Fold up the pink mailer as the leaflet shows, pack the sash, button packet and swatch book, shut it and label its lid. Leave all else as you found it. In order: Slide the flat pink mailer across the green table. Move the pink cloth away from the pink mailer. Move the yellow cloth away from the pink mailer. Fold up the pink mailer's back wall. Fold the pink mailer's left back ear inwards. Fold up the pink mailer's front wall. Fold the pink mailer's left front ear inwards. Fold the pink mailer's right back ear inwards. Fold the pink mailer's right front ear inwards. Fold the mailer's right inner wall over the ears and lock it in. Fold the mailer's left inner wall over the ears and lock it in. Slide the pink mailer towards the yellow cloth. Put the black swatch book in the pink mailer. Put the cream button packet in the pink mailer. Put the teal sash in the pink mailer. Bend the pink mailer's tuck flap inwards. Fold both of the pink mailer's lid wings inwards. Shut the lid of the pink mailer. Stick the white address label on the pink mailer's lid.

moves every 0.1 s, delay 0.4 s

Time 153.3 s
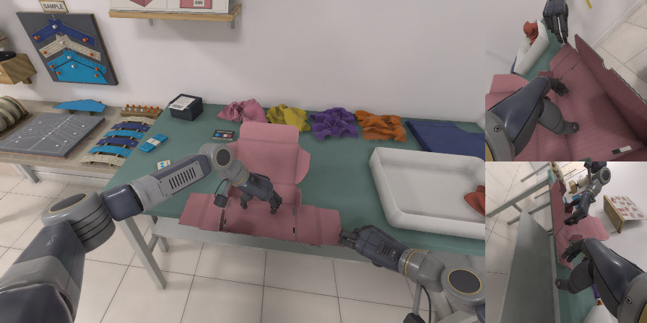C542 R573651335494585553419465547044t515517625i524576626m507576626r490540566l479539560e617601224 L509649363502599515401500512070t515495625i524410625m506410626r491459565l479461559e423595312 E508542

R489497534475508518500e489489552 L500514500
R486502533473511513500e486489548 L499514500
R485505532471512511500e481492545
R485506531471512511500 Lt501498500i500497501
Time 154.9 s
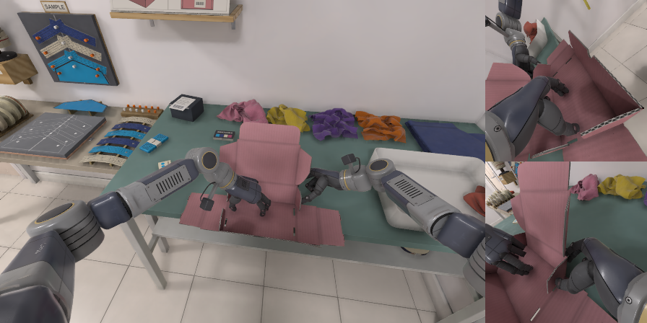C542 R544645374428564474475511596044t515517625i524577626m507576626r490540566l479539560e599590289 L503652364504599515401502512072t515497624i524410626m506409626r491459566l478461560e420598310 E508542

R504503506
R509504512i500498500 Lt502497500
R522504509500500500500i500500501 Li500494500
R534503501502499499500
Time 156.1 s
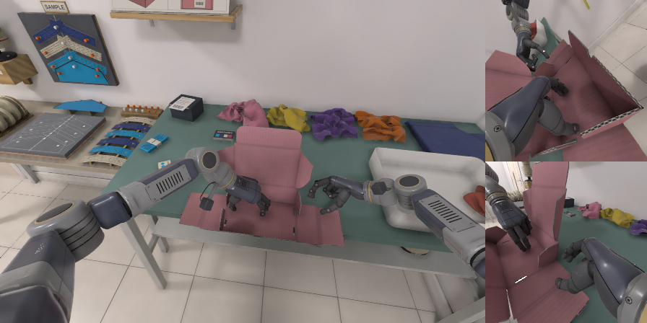C542 R558646365440579490457479588044t515517625i523576626m507576626r490540566l479539560e610595275 L503652364504599515401502512072t515497624i524410625m506409626r491459566l478461560e420598311 E508542

R505503467523483482500
R500506461520484479500e510500461 Lt502498501
R497508456518485477500e510494459
R495510454517486477500e508492458 Li501493500
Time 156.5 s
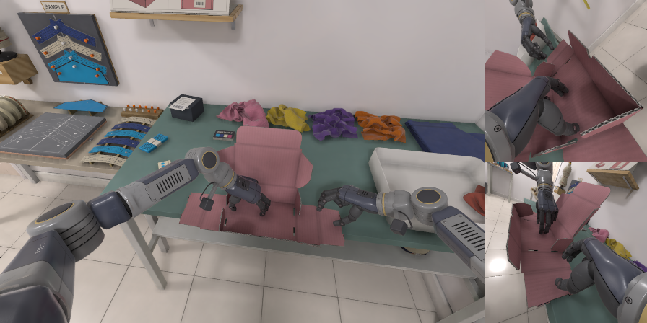C542 R563646354459591510431462561044t515517625i523576626m507576626r490540566l479539560e615599261 L503652364504599515401502512072t515497624i524410625m506409626r491459566l478461560e420598311 E508542

R486514454512490483500e504495461 Li501495500
R477517459507495490500
R473512482 Lt502497500i501496500
R474506505500499499500m500502500
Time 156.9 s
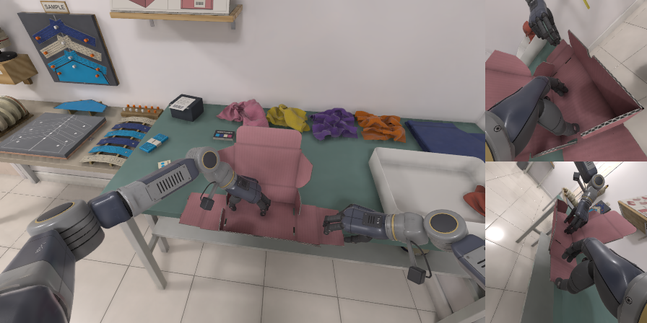C542 R565649338483593534409472530044t515517625i523576626m507576626r490540566l479539560e619599243 L503652364503599515401501512074t515498624i523408625m506409626r491459566l478461560e421598311 E508542

R483503511m500502500
Rm500503500 Li501497500
Rm500501500
hold
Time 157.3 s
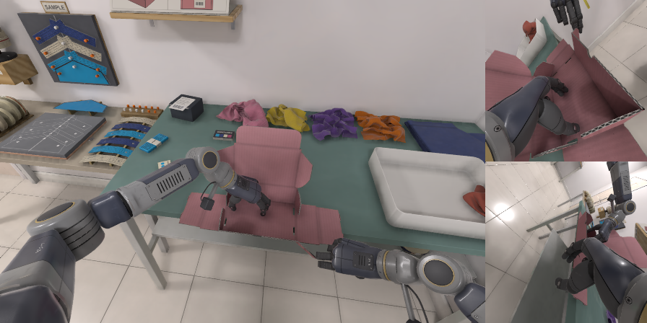C542 R557654323496589545403486518043t515517625i523576626m507575626r490540566l479539560e620599231 L503652365503599515401501512074t515497625i523408625m506409626r491459566l478461560e420598311 E508542

R501500500 Li501498500
R510501499
R522501498
R528501497500501500500e500497484 Li501499500
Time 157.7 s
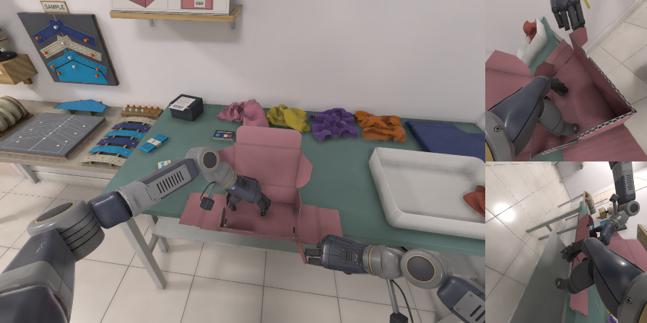C542 R553655325496589545403487518044t515517625i523576626m506576626r490540566l479539560e620599236 L503652364503599515401502512074t515498624i524408625m506409626r491459566l478461560e420598311 E508542

R527501496 Lt502496501
R519502490
R510503483 Li500499500
R501503478501500499500 Li500499500
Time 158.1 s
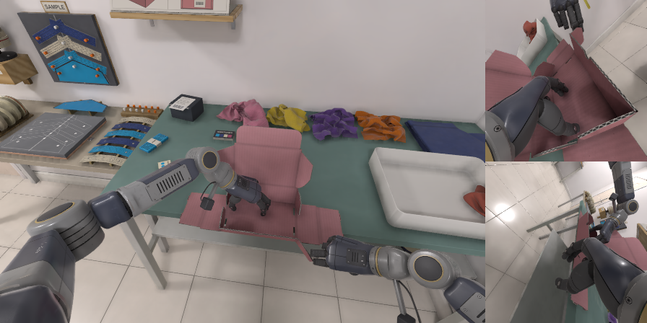C542 R558655325496589545403487518044t515517625i523576626m506576626r490540566l479539560e619600233 L503652364503599515401502512074t515498624i524408625m506409626r491459566l478461560e420598311 E508542

R495503477 Li501500500
R494502485 Li501500500
R497501495500500500500 Lt502495500
hold
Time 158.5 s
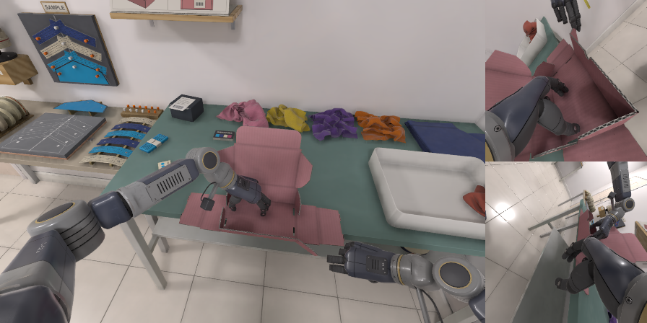C542 R566656320496589545403486519044t515517625i523576626m507576626r490540566l479539560e618599224 L503653364503599515401501512074t515498625i524408625m506409626r491459566l478461560e420598311 E508542

Li500501500
R499501501 Li500501501
R488502502e503499507 Lt502494501
R476503504501500500500e503501513 Li500502501
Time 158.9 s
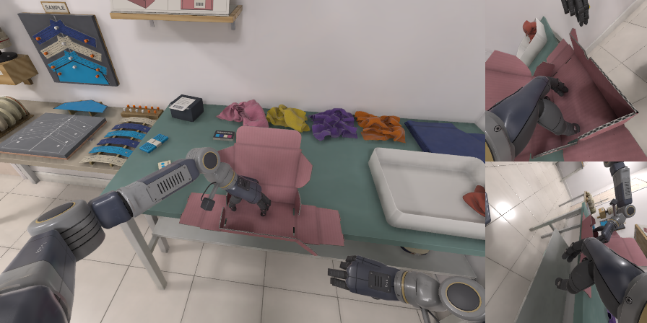C542 R565657313497589546403487519044t515517625i523576626m507576626r490540566l479539560e617599217 L504653364503599515401501512074t515498624i524408625m506409626r491459566l478461560e421598311 E508542

R470503505501499500500e502504516
R470503506e501505519
R479500512e502504522
R490497518499500501500 Lt502493501i501502501
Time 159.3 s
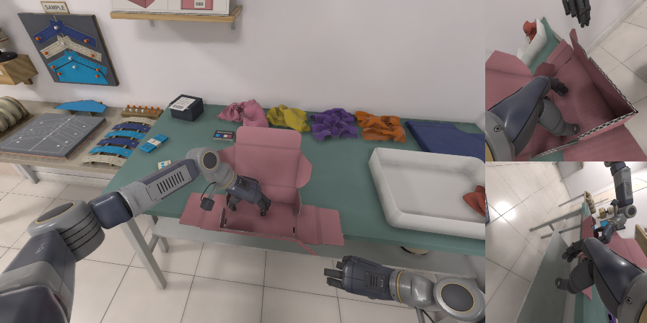C542 R561657314497589546403487518044t515517625i523576626m507576626r490540566l479539560e617599219 L503652364504599515401502512074t515498624i524408625m506409626r491459566l478461560e420598311 E508542

R496495522498500501500
R498495522498500500500 Li501503501
R508493522498500500500 Lt502493500
R519491524498500501500
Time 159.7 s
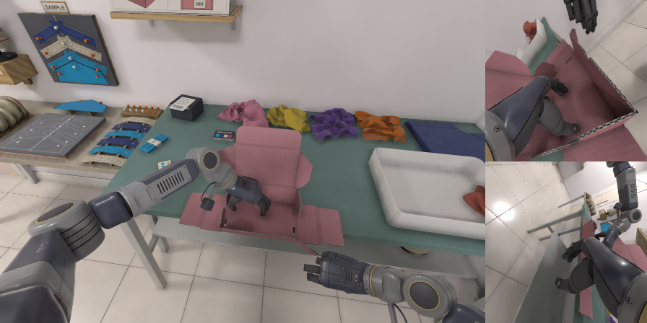C542 R551658318496588547402487518044t515517625i523576626m507576626r490540566l479539560e618601227 L504652364503599515401502512074t515498624i523408625m506409626r491459566l478461560e421598311 E508542

R518489529497499502500 Li501503500
R509486532497498504500e500496528
R497486532495497509500e495500534 Lt502492501
R487487530492496514500m499499500e489505537 Li500504500
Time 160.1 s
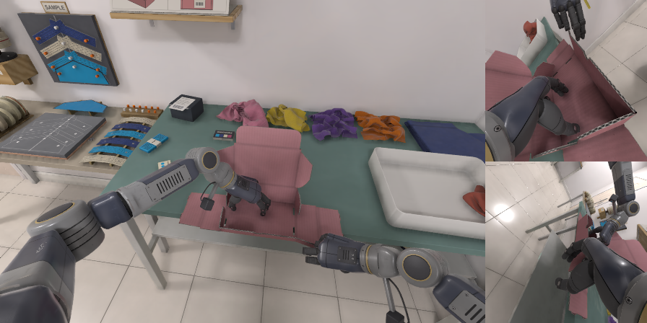C542 R553654327495590544403486518044t515517625i523576626m507577626r490540566l479539560e619601237 L503652365504599515401502512074t515498624i524408626m506409626r491459566l478461560e420598311 E508542

R476489525487497512500e489498544
R469493519482499505500e490486550
R464498512479501496500m500502500e490475552 Lt502491501i500504501
R462503505479502489500e486469552 Lt502490501
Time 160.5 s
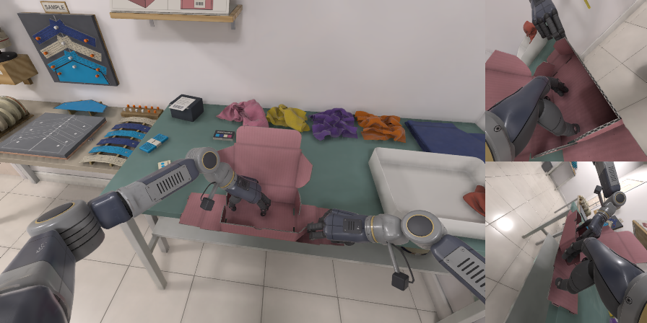C542 R554649340484591537404477515043t515517625i523576626m507576625r490540566l479539560e618600248 L503653364504599515401502512074t515498624i524408625m506409626r491459566l478461560e420598311 E508542

R467507496485501486500i501501499e486470542
R475507491491501486500i501502499
R487505492496501491500 Li500505501
R496502497 Lt502490500
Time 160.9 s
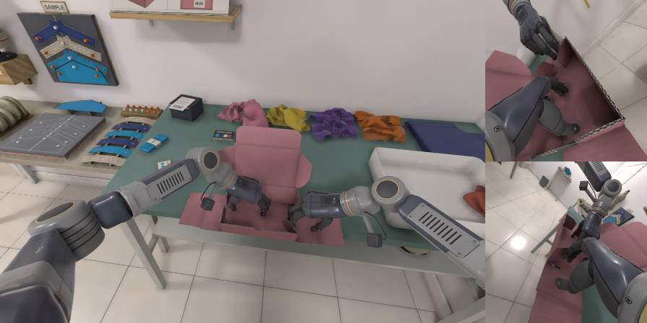C542 R540646346481598510404479521043t515517625i523575626m506576625r490540566l479539560e613595270 L504652364503599515401501512074t515499624i524409625m506409626r491459566l478461560e420598311 E508542

Li500506501
hold
hold
R501501500
